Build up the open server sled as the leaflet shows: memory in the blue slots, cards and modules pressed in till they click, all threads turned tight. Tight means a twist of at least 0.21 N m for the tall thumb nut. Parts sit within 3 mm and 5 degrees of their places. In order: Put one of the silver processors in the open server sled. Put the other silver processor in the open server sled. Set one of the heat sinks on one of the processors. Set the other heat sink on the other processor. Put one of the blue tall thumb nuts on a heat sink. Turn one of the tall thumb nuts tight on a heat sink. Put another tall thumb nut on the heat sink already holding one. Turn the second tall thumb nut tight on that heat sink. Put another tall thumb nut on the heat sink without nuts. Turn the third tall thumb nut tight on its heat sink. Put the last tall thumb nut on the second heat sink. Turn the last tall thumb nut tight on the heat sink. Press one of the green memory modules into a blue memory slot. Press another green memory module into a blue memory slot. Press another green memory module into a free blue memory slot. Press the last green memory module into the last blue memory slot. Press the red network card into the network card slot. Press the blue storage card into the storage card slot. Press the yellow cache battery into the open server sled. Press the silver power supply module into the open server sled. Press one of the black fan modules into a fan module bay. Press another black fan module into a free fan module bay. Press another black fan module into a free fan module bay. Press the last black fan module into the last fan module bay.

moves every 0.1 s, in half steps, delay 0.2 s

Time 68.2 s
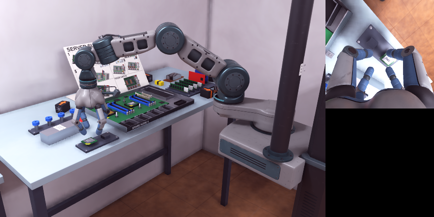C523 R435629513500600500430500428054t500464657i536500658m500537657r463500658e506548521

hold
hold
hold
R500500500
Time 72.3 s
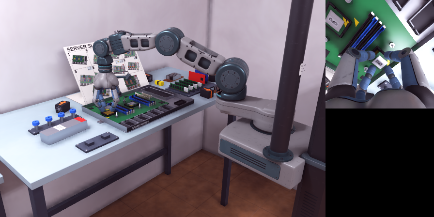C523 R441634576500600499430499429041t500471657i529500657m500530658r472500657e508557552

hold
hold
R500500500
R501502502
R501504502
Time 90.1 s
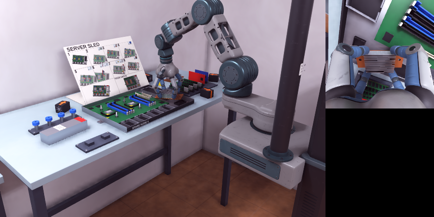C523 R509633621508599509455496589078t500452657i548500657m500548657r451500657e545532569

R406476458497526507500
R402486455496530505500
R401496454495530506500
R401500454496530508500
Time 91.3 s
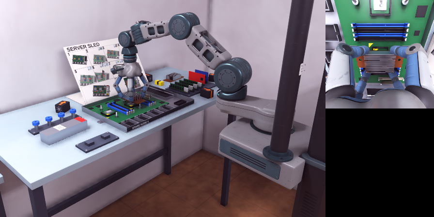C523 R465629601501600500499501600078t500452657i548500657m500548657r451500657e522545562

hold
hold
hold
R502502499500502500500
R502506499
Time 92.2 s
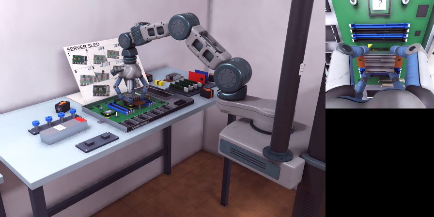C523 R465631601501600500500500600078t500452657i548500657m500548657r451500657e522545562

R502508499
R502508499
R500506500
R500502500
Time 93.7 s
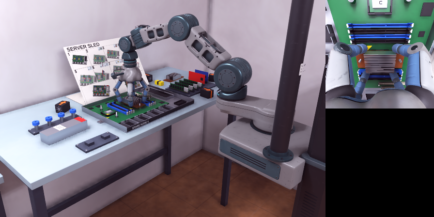C523 R465634601501600500500500600091t500445657i555500657m500555657r444500658e521546563

R500470500
R500446500
R500424500
R500410500
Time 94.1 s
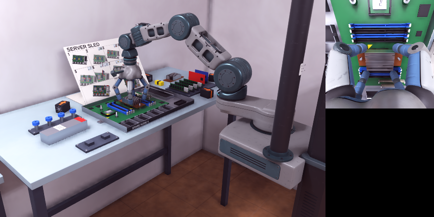C523 R465630601500600500500500600093t500444657i556500657m500556657r444500658e522545562

R503408498500500500500
R507424496
R509450492
R509474492
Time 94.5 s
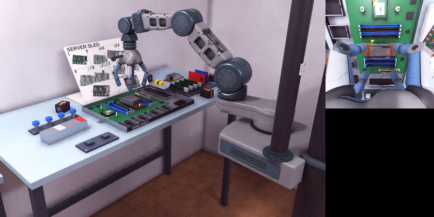C523 R465612601500600500500500600093t500444657i556500657m500556657r444500658e525541561

R505490494
hold
hold
hold
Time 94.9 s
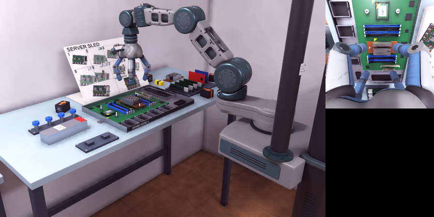C523 R467607599500600500500500600093t500444657i556500657m500556657r444500658e527538559

hold
hold
R500502500
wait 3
B503500502
B514500509
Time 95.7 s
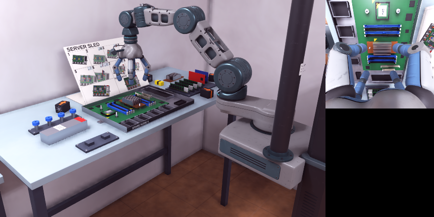C523 R467608599500600500500500600093t500444657i556500657m500556657r444500658e526538559

B529501520
R495504503 B542501530
B551502535
R499500498 B555502536
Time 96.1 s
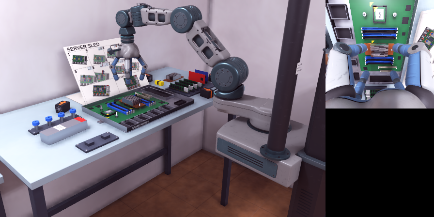C523 R461607600500600500497500600093t500444657i556500657m500556657r444500658e521538561

B554502535
B546501529
B534501522
B519500513
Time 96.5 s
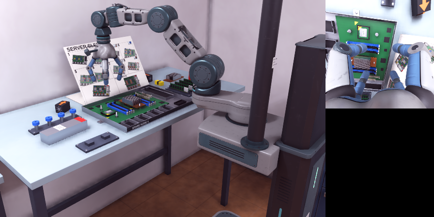C523 R434608600500600500486500599093t500444657i556500657m500556657r444500658e499538568

R503496501 B508500508
R504498502 B508500516
R503500501 B517501533
R495504496 B526501550
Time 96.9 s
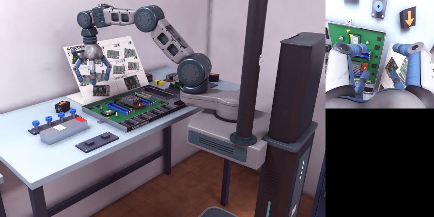C523 R423608599500600500481500598093t500444657i556500657m500556657r444500658e489539570

R494502495 B532502560
B535502566
B535502566
B532502560
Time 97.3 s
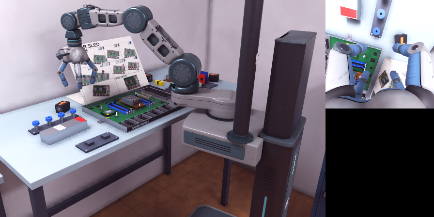C523 R406608583500600500469500595093t500444657i556500657m500556657r444500658e475538563

B527502551
B520501536
B511501518
R502498506
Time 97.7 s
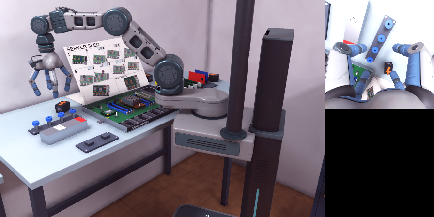C523 R387608556500600500451500587093t500444657i556500657m500556657r444500658e459538550

hold
hold
R500502500
hold
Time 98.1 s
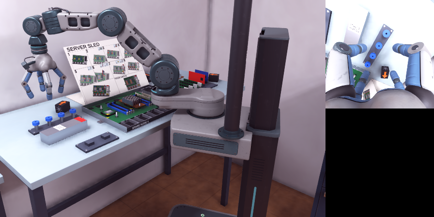C523 R384607552500600500449500586093t500444657i556500657m500556657r444500658e456539548

hold
hold
hold
R516498520500502500500t500499500r499500500 B500500500
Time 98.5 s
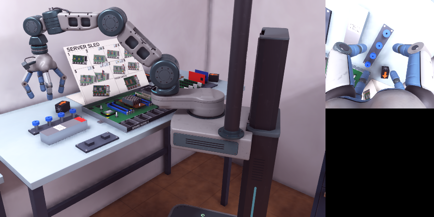C523 R384608552500600500449500586093t500444657i556500657m500556657r444500658e456538548

R536498543500504500500
R559496569500506500500
R570496585500506500500
R577498592500508500500
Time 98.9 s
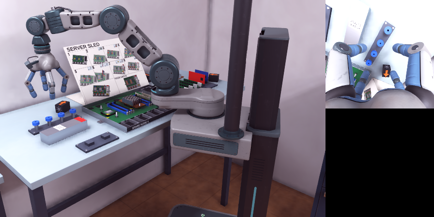C523 R387608556500600500450500586093t500444657i556500657m500556657r444500658e459536550

R581500597500508500500
R584500598500508500500
R584498598499508498500
R582498596501508497500
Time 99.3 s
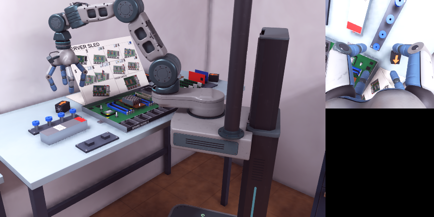C523 R403607575500600500454500589094t500444657i556500657m500556657r443500658e472527558

R581500597501508497500
R581500597502508499500
R581500597500508500500
R582500596500508500500
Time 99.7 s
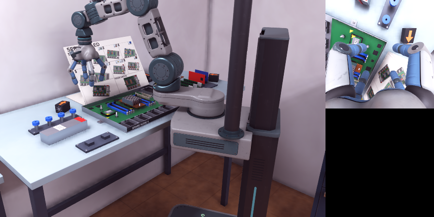C523 R420607595500600500459500591094t500444657i556500657m500556657r443500658e484523566

R582500596501508497500
R581500597501508497500
R581500597500508500500
R582500596500508500500
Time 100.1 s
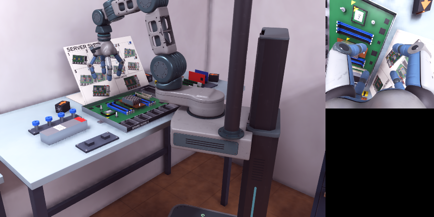C523 R438607615500600500464500593094t500444657i556500657m500556657r443500658e493521573

R582500596502508499500
R581500597502508499500
R581500597500508500500
R582500596500508500500
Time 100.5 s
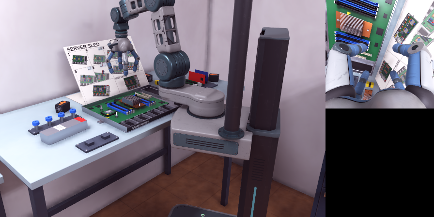C523 R455607635500600500470500595094t500444657i556500657m500556657r443500658e499521582

R581500597502508499500
R581500597502508499500
R581500597500510500500
R582500596500508500500
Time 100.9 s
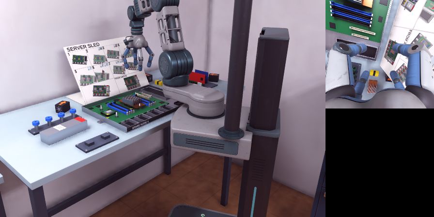C523 R472607655500600500475500597094t500444657i556500657m500556657r443500658e504523594

R582500596503508501500
R582502596503508501500
R581502597502508499500
R581508597500508500500
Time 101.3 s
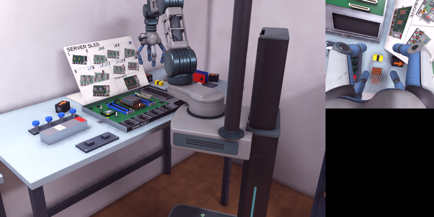C523 R489607675500600499481501598094t500444657i556500657m500556657r443500658e511527608

R579516594500508500500
R576536591503508501500
R569554584503508501500
R554576565
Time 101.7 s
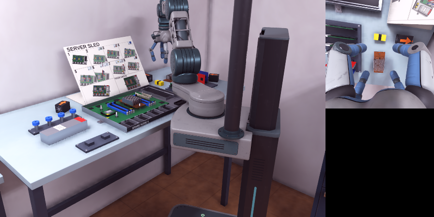C523 R507609695500600499486501599094t500444657i556500657m500556657r443500658e519536625

R536588546502504499500
R517580525
R504562509
R500534500
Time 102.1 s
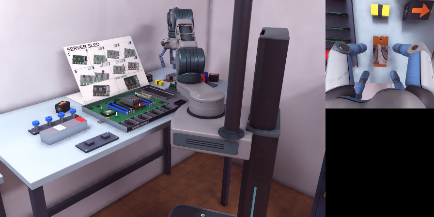C523 R519623709500600499491501600094t500444657i556500657m500556657r443500658e525549638

R499512498
hold
hold
hold
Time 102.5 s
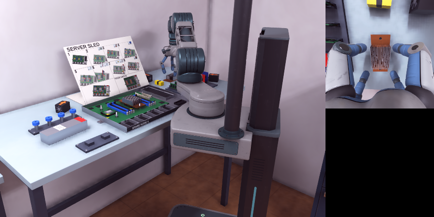C523 R520632710500600500491500600094t500444657i556500657m500556657r443500658e525552640

R498504501
R499508503
R499518503
R501526502501502502500
R500526500
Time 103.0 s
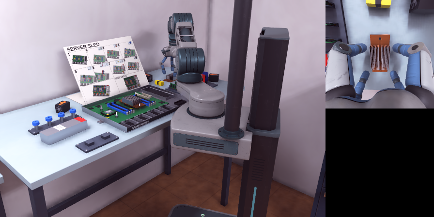C523 R519633711500600500491500600094t500444657i556500657m500556657r443500658e525553640

R500520500
R500512500
R500506500
hold
